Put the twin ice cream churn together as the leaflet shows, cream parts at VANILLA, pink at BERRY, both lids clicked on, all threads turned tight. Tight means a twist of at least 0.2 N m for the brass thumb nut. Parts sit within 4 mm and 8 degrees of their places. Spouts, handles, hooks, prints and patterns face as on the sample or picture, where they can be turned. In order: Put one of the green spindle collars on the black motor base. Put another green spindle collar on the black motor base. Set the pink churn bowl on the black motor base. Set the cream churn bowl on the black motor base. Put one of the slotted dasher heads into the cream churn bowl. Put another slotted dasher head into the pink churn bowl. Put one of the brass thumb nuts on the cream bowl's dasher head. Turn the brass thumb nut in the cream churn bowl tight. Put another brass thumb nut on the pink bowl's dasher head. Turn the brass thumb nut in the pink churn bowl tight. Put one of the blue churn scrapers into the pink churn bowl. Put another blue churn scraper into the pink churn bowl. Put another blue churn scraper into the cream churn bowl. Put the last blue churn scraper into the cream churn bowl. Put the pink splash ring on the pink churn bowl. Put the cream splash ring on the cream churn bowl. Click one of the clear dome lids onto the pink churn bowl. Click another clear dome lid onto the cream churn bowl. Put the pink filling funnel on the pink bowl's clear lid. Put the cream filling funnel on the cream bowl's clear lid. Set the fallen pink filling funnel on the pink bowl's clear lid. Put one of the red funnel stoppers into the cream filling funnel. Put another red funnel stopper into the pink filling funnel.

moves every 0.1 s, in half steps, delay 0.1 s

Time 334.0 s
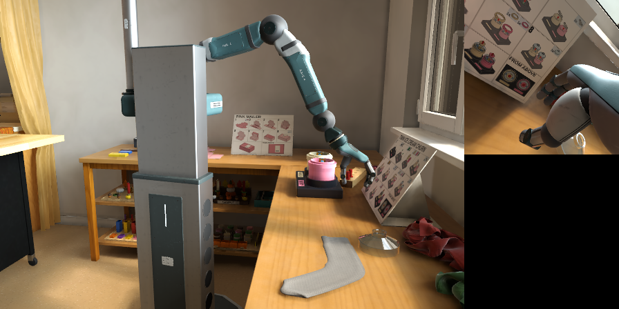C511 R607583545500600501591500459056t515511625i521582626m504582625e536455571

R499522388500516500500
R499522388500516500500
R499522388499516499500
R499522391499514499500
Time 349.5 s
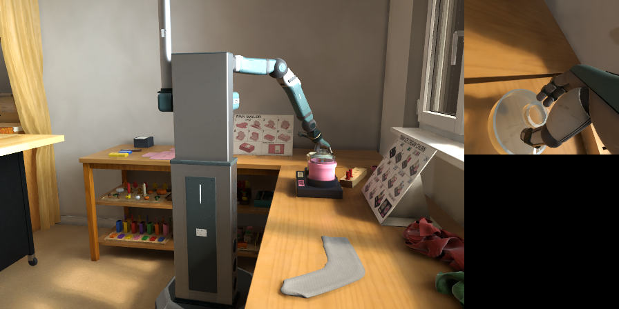C511 R627603745500600500590500544047t515515624i521578625m504578625e557479707

Rt500504500i501496500m500495500
Rt500504500i500496500m500495500
Rt500504500i500496500m500495500
Rt500504500i500496500m500495500
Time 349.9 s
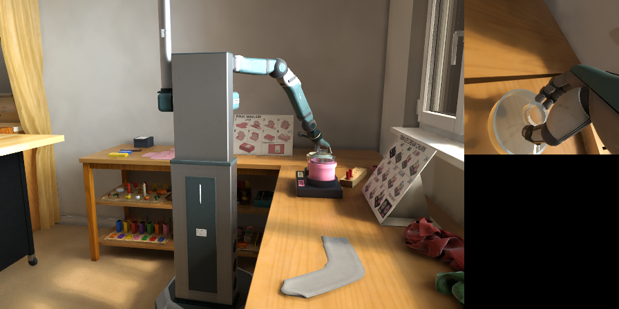C511 R627603745500600500590500544038t515519624i521573625m504572625e557479707

Rt500504500i500496500m500495500
Rt500499500i500501500m500499500
Rt500509499i500495499m500497499
Rt501519496i499489498m501494498
R499496499t502527493i499484496m501491497
R500472497t502525493
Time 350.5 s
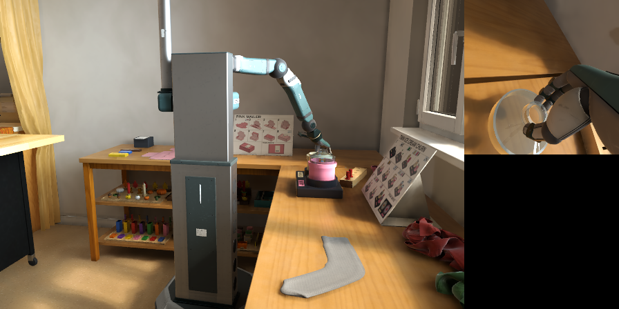C511 R627603745500600500590500544032t515522624i521570625m504569626e557479707

R500444492t502526492i499483495m500489496
R494420473500504500500
R491408454500506500500
R490408437500510500500
